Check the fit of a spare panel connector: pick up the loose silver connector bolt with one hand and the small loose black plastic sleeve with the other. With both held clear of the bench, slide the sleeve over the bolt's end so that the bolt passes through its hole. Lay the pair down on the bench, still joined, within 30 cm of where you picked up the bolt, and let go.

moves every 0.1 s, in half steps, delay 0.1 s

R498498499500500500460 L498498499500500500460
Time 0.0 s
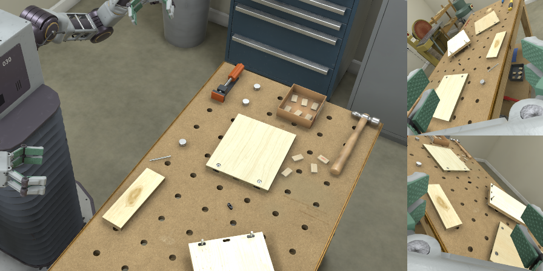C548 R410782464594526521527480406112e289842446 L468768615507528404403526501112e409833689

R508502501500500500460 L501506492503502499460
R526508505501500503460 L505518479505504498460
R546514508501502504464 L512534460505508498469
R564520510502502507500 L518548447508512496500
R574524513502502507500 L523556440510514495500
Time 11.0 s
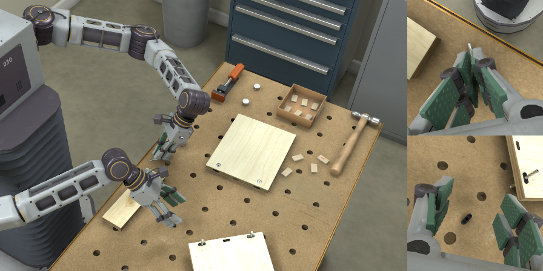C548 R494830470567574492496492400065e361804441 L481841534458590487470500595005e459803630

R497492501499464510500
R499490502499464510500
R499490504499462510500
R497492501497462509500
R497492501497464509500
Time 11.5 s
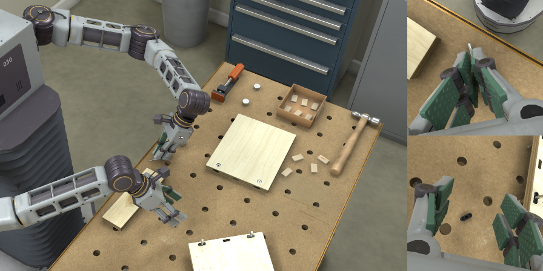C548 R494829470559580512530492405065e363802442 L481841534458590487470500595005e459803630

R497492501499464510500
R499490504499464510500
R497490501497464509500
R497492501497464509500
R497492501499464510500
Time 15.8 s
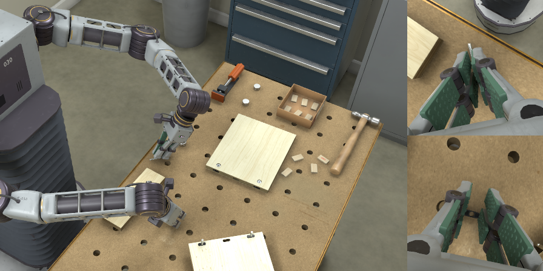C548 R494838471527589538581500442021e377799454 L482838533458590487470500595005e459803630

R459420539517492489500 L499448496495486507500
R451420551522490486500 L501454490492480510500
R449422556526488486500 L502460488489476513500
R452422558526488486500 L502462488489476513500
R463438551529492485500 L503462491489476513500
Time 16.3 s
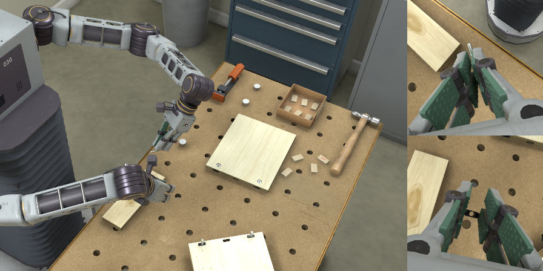C548 R483816482533577554585500448021e366801444 L482825531454585474455503589005e459801632

R475454540531496483500 L503460491489476513500
R482466532534496482500 L502460488489474513500
R486470527534498480500 L502462488490476511500e500496513
R488474528534498480500 L502460488490476511500
R490476528534498482500 L504460489489476513500
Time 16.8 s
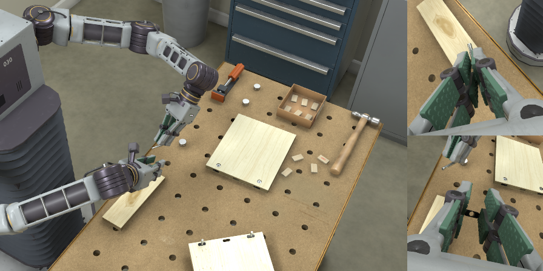C548 R478806492542553574587500451021e359812441 L484816528453577456436505577005e459801636

R490474528532500481500 L503460491489476513500
R489474530532500481500 L503462491489476513500
R488474530534498482500 L502462488490476511500
R488474528534498482500 L504462489490476511500
R491478525529500483500 L503464491490478511500
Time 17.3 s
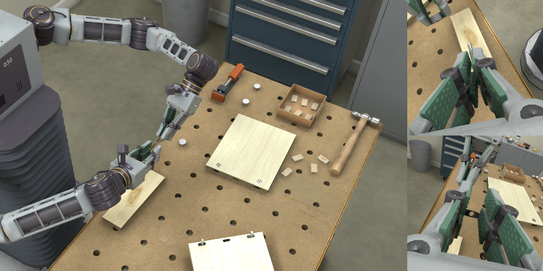C548 R476800500547523585588501452021e354825445 L485806525457566439420503560005e458802641

R492480523527500484500 L503468492490480509500
R492484516521500488500 L500474494493484508500
R492486510513500492500 L499480496495490507500
R495490507508500496500
R497496501
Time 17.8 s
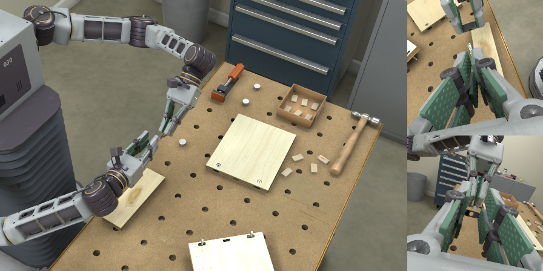C548 R474796504548502587588500452021e353833449 L486800523461559429412500548005e457802643

R498498499501500498500
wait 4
R497498501
hold
R497496503
hold
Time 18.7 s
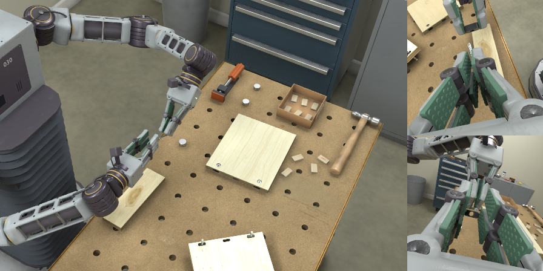C548 R474796504548501587587500452021e353833449 L486800523461559429412499548005e457802643

hold
hold
R502498501
R506496502
R511496504
R514496507
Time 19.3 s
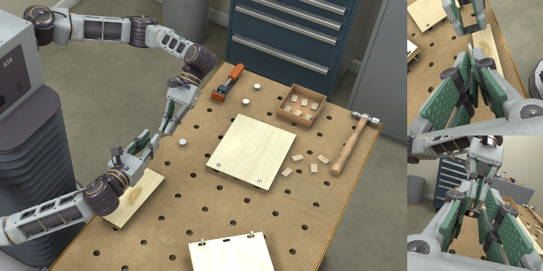C548 R476796505548501588588500452021e354832450 L486800523461559429412499548005e457802643

R512498508
R506500508
R500500506
R499500504
hold
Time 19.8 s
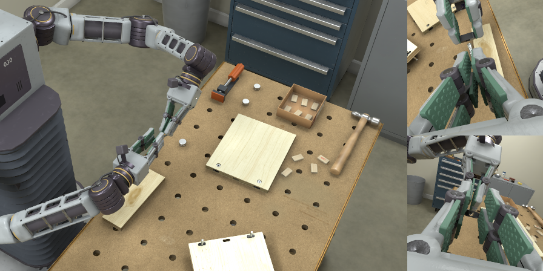C548 R478796507548501587587500452021e356832451 L486800523461559429412499548005e457802643

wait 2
R497496501
hold
R499496504
R500498506
R500500506
R499500504
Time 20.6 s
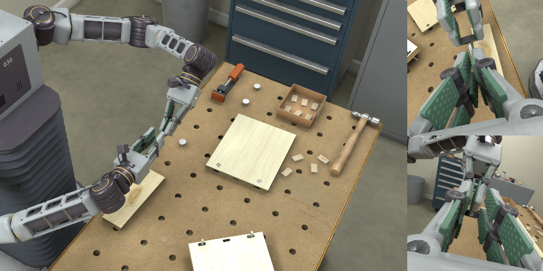C548 R479797507548501587587500452021e357832451 L486800523461559429412499548005e457802643

R499500504
hold
hold
hold
R497498501
R501500504
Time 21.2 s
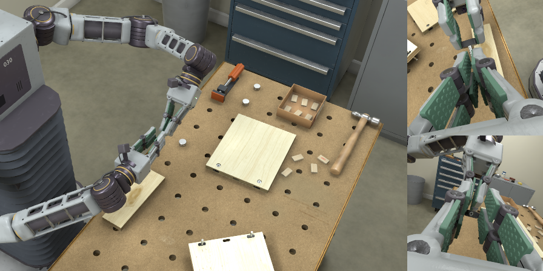C548 R479797508548501587587500452021e357833452 L486800523461559429412499548005e457802643

R501502509
R502502511
R504504512
R505504510
R502502507
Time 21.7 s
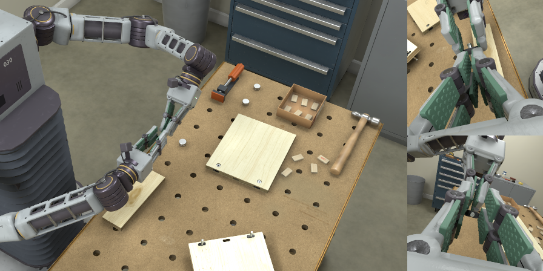C548 R480799511548501588588500452021e358833453 L486800523461559429412499548005e457802643

R501500504
hold
hold
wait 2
R496496501500500500519
hold
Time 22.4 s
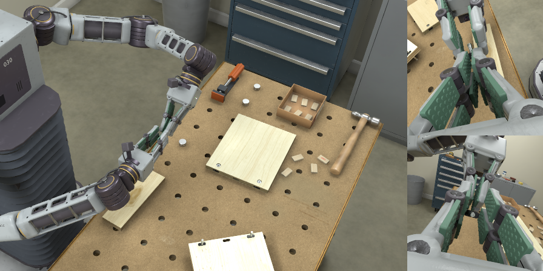C548 R481799512548501588588500452021e359833453 L486800523461559429412500548005e457802643

hold
hold
R497496497
R488488485
R480478467
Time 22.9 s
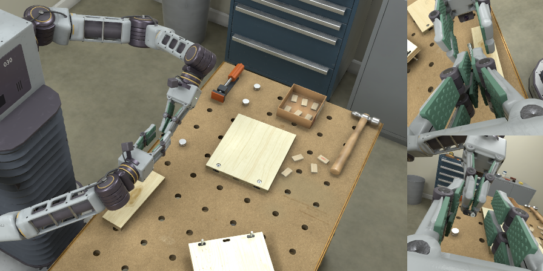C548 R481799511548501588588500452040e359833453 L486800523461559429412499548005e457802643

R467470444490500505500
R456468427482500510500 L496498499501498498500
R450468419474500514500 L500508500505494498500
R454474425471498517500 L503520503510488497500
R465478441476498515500 L507534505514484496500
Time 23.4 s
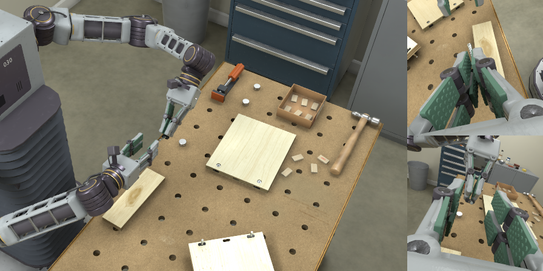C548 R470791492547520586587500452040e351821441 L487802523465562430410499544005e457802644

R478488465484500509500 L510544508518480496500
R488496485492500504500 L512552508523476493500
R495496496 L514558509524472491500
L514560509526470492500e501490504
R497496501 L514560509525472494500e503488499
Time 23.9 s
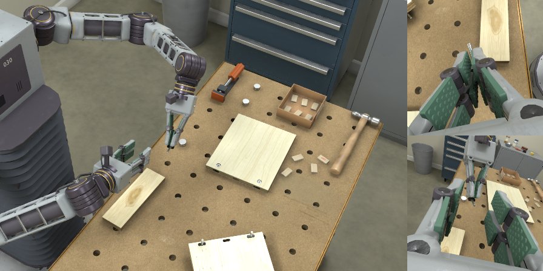C548 R468790487546528584588500452040e350817438 L490817525483577438403497523005e457801648

L512558508525472494500
L512560508526472492500
L511558506522476493500
L509556505519480494500
L504546506
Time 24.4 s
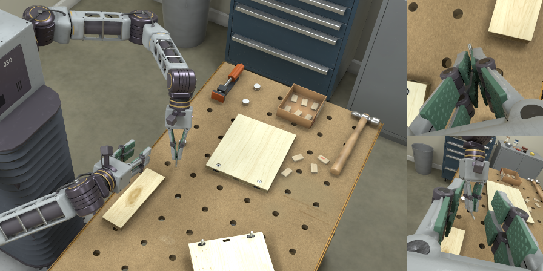C548 R468790488546528584588500452040e350817438 L494832527499588452400499501005e457800647

L499534502
L497524501500498500500
L497514501
L499506502
L497502501
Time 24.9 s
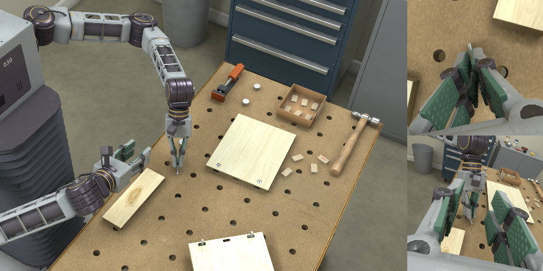C548 R468790488546528584588500452040e350817438 L494840527501589455400500497005e457802646

L497500501
hold
hold
L497498501500500500526
hold
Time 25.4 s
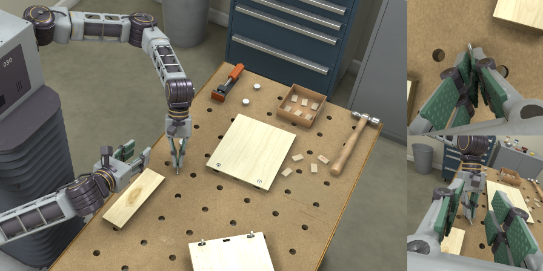C548 R468790488546528584588500452040e350817438 L494840527501589455400500497009e457802646

hold
L498498499
hold
hold
L498490499500500500518
L498474499
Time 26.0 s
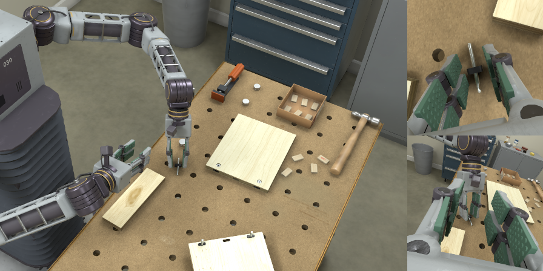C548 R468790488546528584588500452040e350817438 L494840527501589455400500497036e457802646

L499450504
L499428510
L498416516e505468498
L497412520e504466499
L497424520e504470501
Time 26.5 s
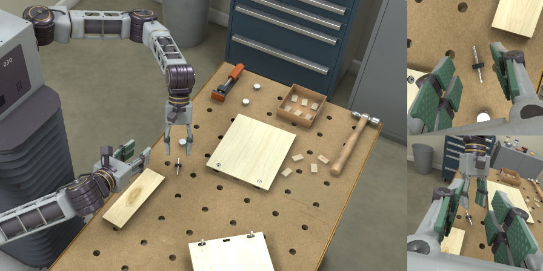C548 R468790488546528584588500452040e350817438 L494823530501589455400500497050e457796647

L497448516
L497472508
L499484504
L497494501
hold
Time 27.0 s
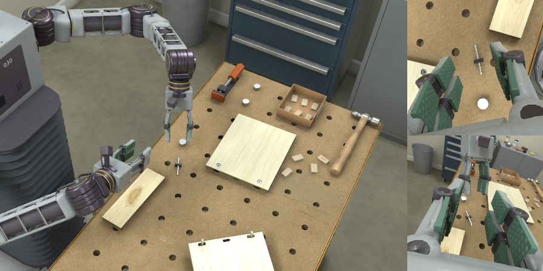C548 R468790488546528584588500452040e350817438 L494816532501589455400500497050e458793648

hold
hold
hold
hold
hold
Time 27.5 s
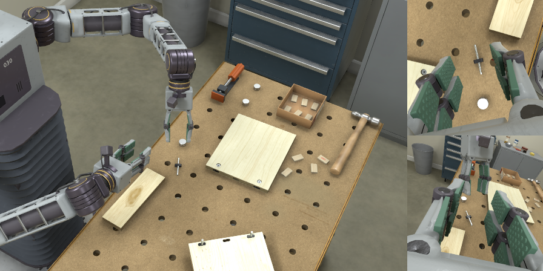C548 R468790488546528584588500452040e350817438 L494816532501589455400500497050e458793648

hold
hold
hold
hold
hold
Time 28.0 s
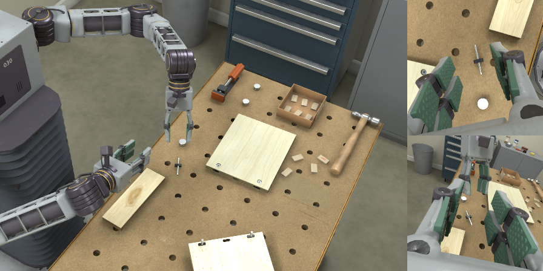C548 R468790488546528584588500452040e350817438 L494816532501589455400500497050e458793648

done
